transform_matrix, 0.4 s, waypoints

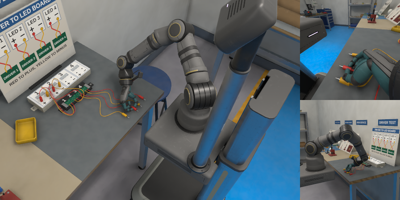R 325 50 2, -67 -5 -74, 8 99 -14, 2, tips 16 28 91, 15 47 92, 5 36 62. Base. Camera -154 730 1117, 32 -54 -78, -81 -58 7
matrix: -0.736 0.079 -0.672 0.325 0.155 0.987 -0.053 0.050 0.659 -0.143 -0.738 0.002; gripper: 0.002; thumb: 0.016 0.028 0.091; index: 0.015 0.047 0.092; middle: 0.005 0.036 0.062
base: 0.000 0.000 0.000

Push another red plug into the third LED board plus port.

matrix: -0.740 0.064 -0.670 0.325 0.141 0.988 -0.062 0.050 0.658 -0.140 -0.740 0.004; gripper: 0.000; thumb: 0.015 0.031 0.089; index: 0.016 0.043 0.089; middle: 0.005 0.036 0.059
